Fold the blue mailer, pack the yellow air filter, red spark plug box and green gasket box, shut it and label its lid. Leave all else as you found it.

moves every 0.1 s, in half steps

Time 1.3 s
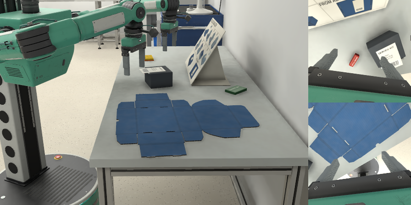C521 R482594576499600500455500411110e410552519 L524599693500600499456500410110e474557771

R498498499 L498498499
R498494499 L498492499
R496482498e502484501 L496480498e503482497
R496464498e502466501 L496462498e503464497
R496450498e502454501 L496448500e503452497
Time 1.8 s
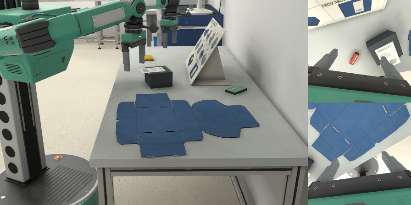C521 R482589576499600500455500411110e410548519 L524594693500600499456500410110e474553771

R496444500e503452503 L496442500e502450496
R498446499e503456503 L498446499e502454495
R498456499e503462503 L498456499e504460495
R498460499e504464502 L498460499e503462497
R496458498e502460501 L498458499e503458497
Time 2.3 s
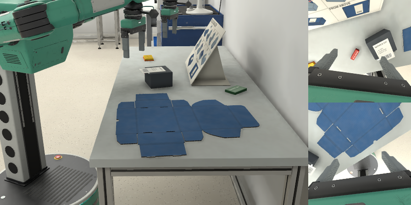C521 R482577576499600500455500411110e410537520 L524582693500600499456499410110e474542771

R496462500e502462501 L496462498e503458497
R496478498e503474499 L496476500e503468499
hold
R498500499
hold
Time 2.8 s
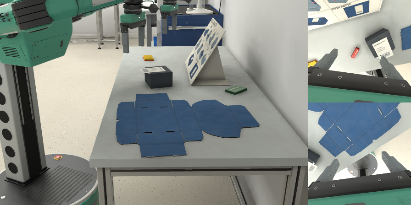C521 R482574576499600500455500411110e410531519 L524578693500600499456500410110e474536771

hold
L496496498
B500498501
B499491505
B497482510
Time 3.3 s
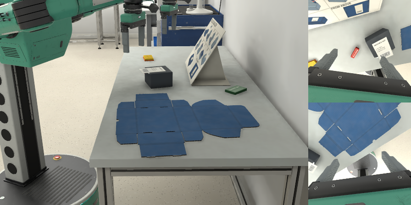C521 R482573576499600500456499410110e410531518 L522578693500600499457499410110e473536770

B496473515
B495464519
B495456524
B494449528
B493443531
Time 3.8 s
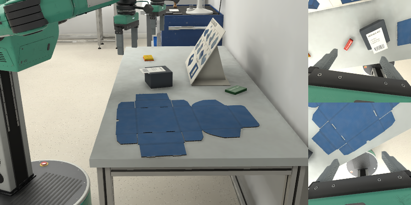C521 R476573567499600500463500407110e409531506 L507578687500600499464499407110e453536762

B492438533
B492433536
B492430538
B492428539
B492428539
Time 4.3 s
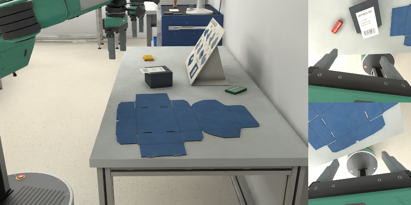C521 R468573553499600500476500403110e411531484 L482578676500600499477500403110e420536743

B492429539
B492431538
B493433536
B493438533
B493443531
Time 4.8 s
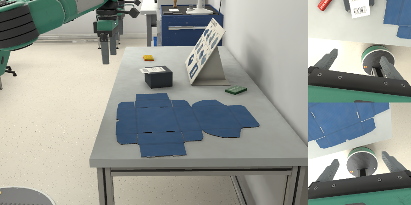C521 R463573538499600500489500401110e415531462 L461578662501600500490500400110e389536720

B493450527
B495457524
B496465519
B497473515
B497483509
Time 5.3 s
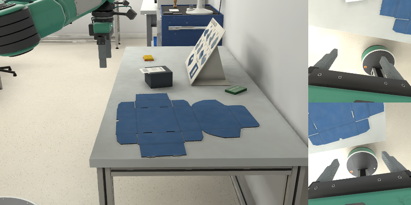C521 R461573531499600500496500400110e419531450 L450578654501600500497500400110e373536705

B499492504
hold
hold
hold
hold
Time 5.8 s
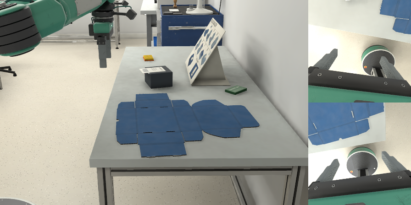C521 R461573530499600500497500400110e420531448 L449578653500600499498499400110e371536703

hold
hold
R497500503504502502500
R494502513507506503500
R492504523515510507500e502508501
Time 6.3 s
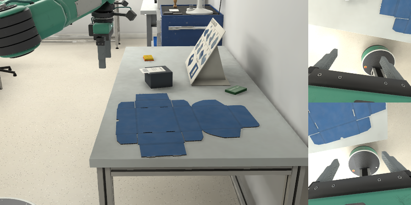C521 R460574532498600503494503400110e420532448 L449578653501600500498500400110e371536703

R489504534522516510500e502508501
R487504544529522513500e503514499
R484502556533528519500e504522500
R482496564539534524500e504524500
R482488573543540530500e504526500
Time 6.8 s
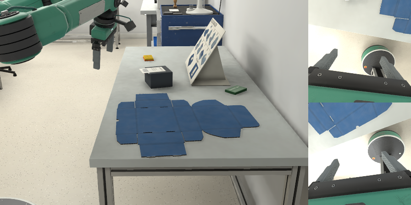C521 R457574546486593534467528410110e420535448 L449578653501600500498500400110e371536703

R484476579546546538500e503530497
R491464584551552547500e503532497
R502452582554558555500e503536497
R517438575555562564500e501538494
R531426567557566574500e501540494
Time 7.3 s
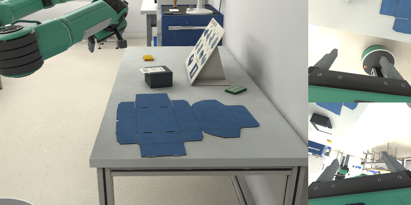C521 R459563568479557579415530456110e421542447 L449578653501600500498500400110e371536703

R551418553556568585500e499544493
R572416535558568594500e498546495
R595424512559568603500e497550492
R617436489560568610500e498546495
R635458464562566616500e496550494
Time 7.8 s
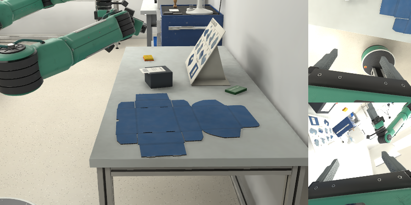C521 R483544572512502599414451511110e420552445 L449578653501600500498500400110e371535703

R645484440565564619500
R647514421566564622500
R638546413566560622500
R621566412564558616500
R601576412559558608500
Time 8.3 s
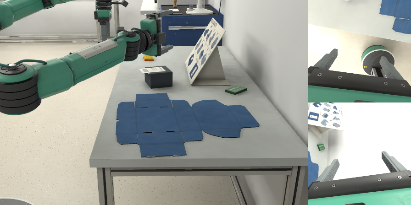C521 R515552554564492576498400492110e419563443 L449578653501600500498500400110e371536703

R581582412554558599500e500506504
R560590411552560594500e502500505
R538598412548560588500e504498506
R517604418545558581500e504500506
R500602423541558575500e501496503
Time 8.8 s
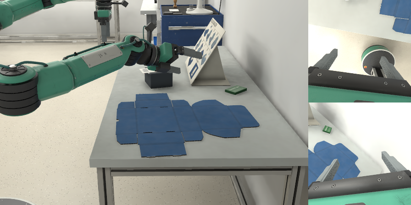C521 R530579530586536535550447432110e418564443 L449578653501600500498500400110e371536703

R483596431536556571500e504496506
R471588439530554564500e504494506
R461580445525550557500e504498506
R457568454519546550500e505500509
R454556460515542544500e505502509
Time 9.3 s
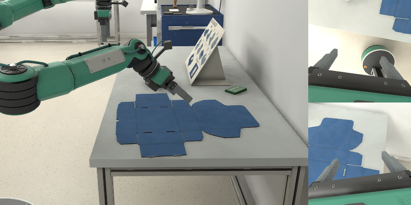C521 R521601516568572512527490404110e418563443 L449578653501600500498500400110e371536703

R455546469511536538500e502500505
R460536473508530532500e502498505
R465526480506522525500e504498506
R473518486503516519500
R481512489501512512500
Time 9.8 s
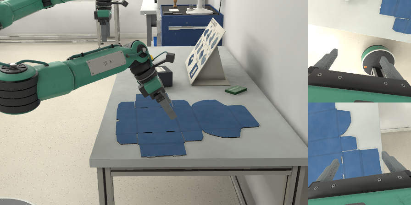C521 R512609511551586503506499400110e419563443 L449578653501600500498500400110e371536703

R490504493501506507500
hold
R499498497500500500500
hold
R498498499
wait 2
R496496498
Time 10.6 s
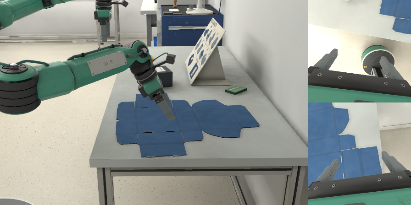C521 R512609510550587502505500400110e419563443 L449578653501600500498500400110e371536703

hold
hold
hold
R497498497500500500460 L518510484500500496460
R497498497500500500460 L543524469501498494460
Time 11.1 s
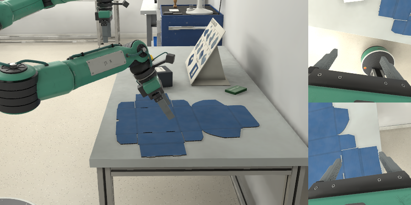C521 R511609510550587502505500400087e419563443 L452580651502600499498499400100e372536703

R499498497500500500460 L568538452500498489460
R499498497500500500460 L584544441499496487460
L590548437500496485466e578498454
L590548435500498485500e578500449
L589548435501498483500e577506445
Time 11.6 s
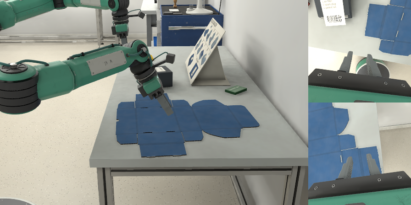C521 R512609510550587502505500400036e419563443 L474592637513599500501500400036e390535693

L590550435501496483500e577514440
L590550435500496485500e574516437
L590550437500498485500e572520434
L589548439501498483500e569524430
L584544441500496485500e562524429
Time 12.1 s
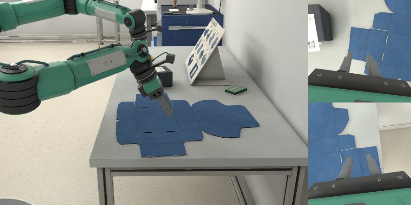C521 R512609510550587502505500400036e419563443 L498605621526597502504501400036e408539677

L565532453499496487500
R496498498 L543520469500498491500
L522508486
L507500494500500496500
hold
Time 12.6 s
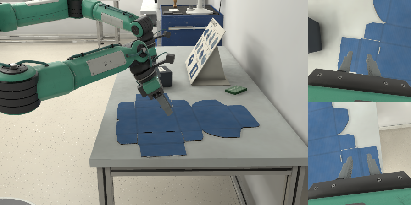C521 R511609510550587502505500400036e418563443 L507610615531595502505500400036e415543668

R498498499
L497498501
hold
hold
L496496500
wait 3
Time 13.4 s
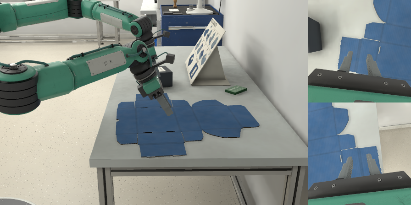C521 R511609510550587502505500400036e418563443 L506610615531595502505500400036e415542669

R515520496501500498500 L515518507
R535544491 L534540513
R551566488 L548562515
R558574489501500498500 L556568516499500497500
R556576488e515532550 L555570518e528546451
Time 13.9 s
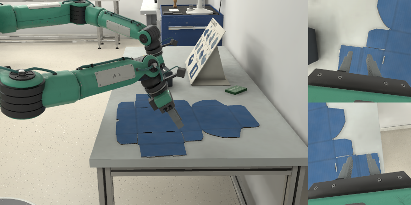C521 R521621508550586503505500400036e420569449 L516621618531595502505500400036e419550663

R551572488 L549566518
R535558491 L530554511
R515548496 L514544504
R503534497 L502532501
R499526497 L498526499
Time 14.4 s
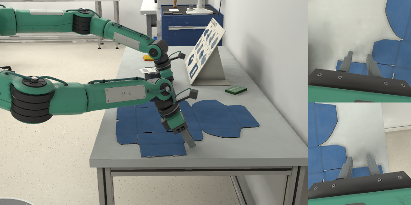C521 R529636506551586503505500400036e422575458 L524634621532595501505500400036e422559655

R498514499 L497514501
R497504501
hold
R497504501500498500500
hold
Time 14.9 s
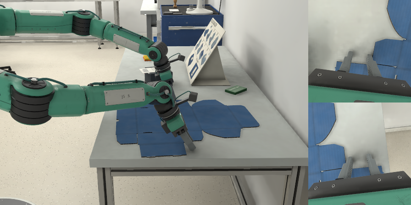C521 R529638506551586502505500400036e422576458 L524636621532595502505500400036e423560655

hold
R484504497500500504500 L488502492500500504500
R468504492500502511500 L476502485500500509500
R448506474500502524500 L461504469500502515500
R435508460499504537500 L449504457499504522500
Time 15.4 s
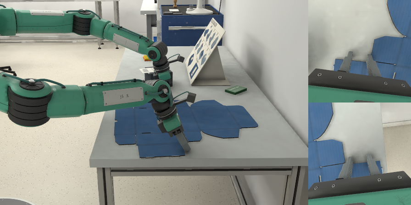C521 R523638503543590502504500400036e421576455 L519637618526597502505500400036e423559655

R427508452498504543500e498488486 L443504450499506526500e513500471
R426508454498506543500e499488488 L445504451498506528500e512500468
R426508456499506541500e497494488 L446504454499506526500e510502472
R427508458499506537500e495502487 L446502458499506522500
R426508460499506532500e488500477 L443502461500506515500
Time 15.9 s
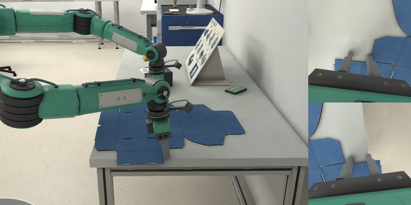C521 R507639493514599500501500400036e419573448 L506637607506600500500500400036e424558651

R427508463499506526500 L445502462499504513500
R434506466499506522500 L453500468500504509500
R447506472499504517500 L465500475499502506500
R470506484499502513500 L480500487
hold
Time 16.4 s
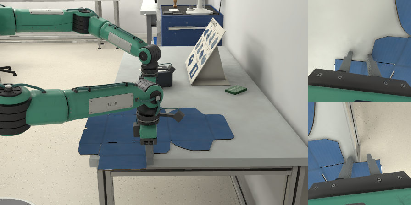C521 R495639486501600501496501400036e414573439 L498638600500600500497500400036e424557652

hold
R494504499
R494500499 L497496501
R498476495497498501500 L501474503500500500500
R502452486492496499500 L503450512505504498500
